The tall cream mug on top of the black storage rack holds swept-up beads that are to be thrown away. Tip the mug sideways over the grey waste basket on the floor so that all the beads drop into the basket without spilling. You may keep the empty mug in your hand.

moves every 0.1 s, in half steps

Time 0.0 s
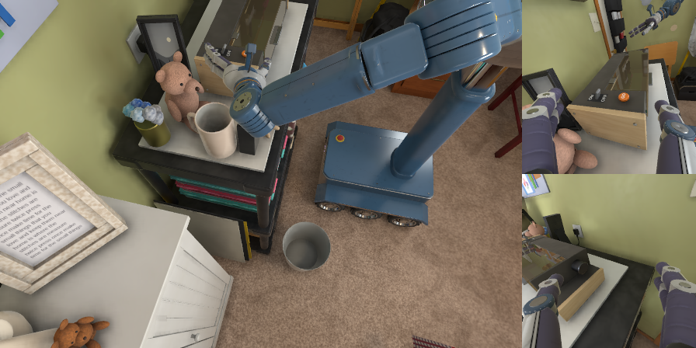C564 R513627529413530461460504592126t500425646i512574647m488574647e629554558 L487627392481528594594532510126t500575645i512426647m488426647e573568335

R508498502 L507496495t500499500i500501500m500501500
R506498514 L507492488499494497500t500495500i500505500m500505500
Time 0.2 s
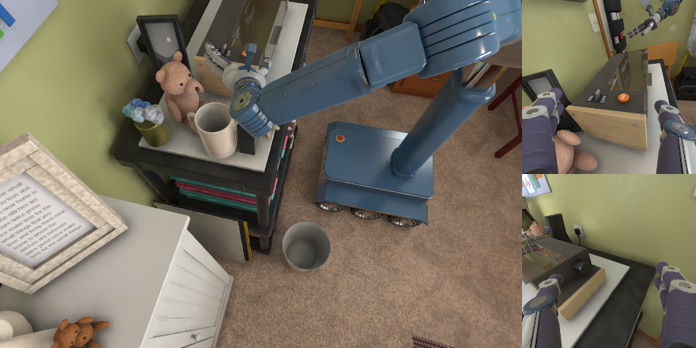C564 R513628530413531461461504592126t500425646i512574647m488574647e628554558 L487628391480528594594531511126t500574646i512427647m488427647e572568335

L510482498500490496500
L514470512500484496500t500497500i500501500m500501500
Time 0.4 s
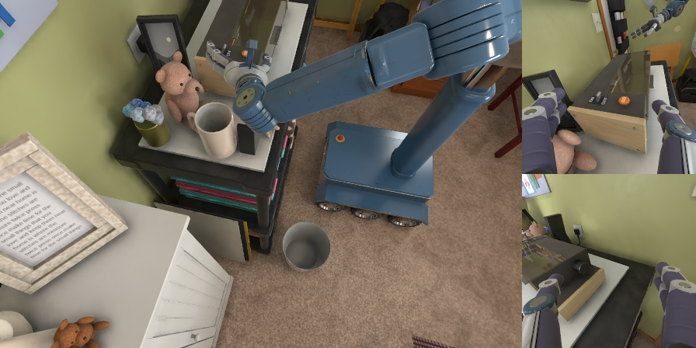C564 R513627530413531461461504592126t500425646i512574647m488574647e628554558 L487626392477528593594530515123t500570646i512431647m488431647e574567334

R509498505 L514460521503476495500t500492503i500506502m500506502
L509454521503468495500t500499500i500501500m500501500
